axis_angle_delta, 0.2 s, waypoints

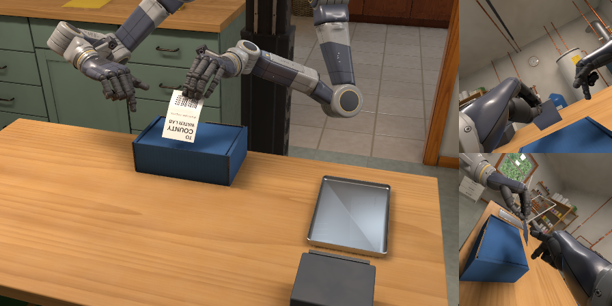R 538 -177 145, 23 45 -87, 31 81 50, 0, tips 52 87 91, 16 57 127, 6 43 75, -10 40 72, -23 38 66. L 508 -38 183, 80 -25 -54, -56 0 -83, 0, tips 16 -41 124, 21 -52 126, 4 -52 125, -12 -50 121, -27 -49 109. Base. Camera 1502 367 644, -83 -26 -50, -29 96 -1

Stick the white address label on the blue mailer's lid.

right position: 0.0 0.0 0.0; rotation: -0.88 -0.20 0.44 0.1; thumb: -2.6 -4.0 -0.9; index: -0.1 -0.7 -0.2; middle: 0.0 0.0 -0.1; ring: 0.0 0.0 -0.6; little: 0.2 0.0 -0.6
left thumb: 0.3 -0.6 -0.2; index: 0.0 0.6 -0.3; middle: -0.1 0.2 -0.1; little: 0.0 0.0 0.0
base: 0.0 0.0 0.0
